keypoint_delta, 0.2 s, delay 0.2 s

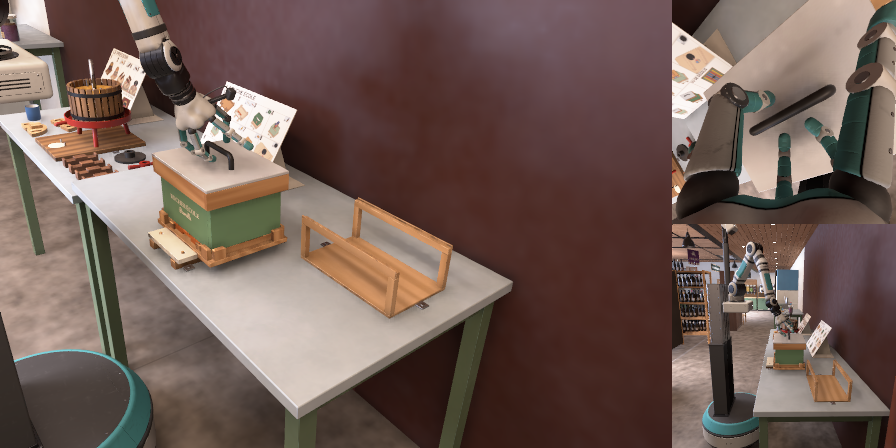R -270 455 1269, 37 87 34, -64 50 -58, 55, tips 0 -31 147, 109 -35 132, 21 30 147, -23 32 147, -112 -36 130. Base. Camera 718, 3 46 89, 100 -6 0

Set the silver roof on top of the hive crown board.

R449453474516487516484512486t500481500i504498496m508510499r494508500l500500500
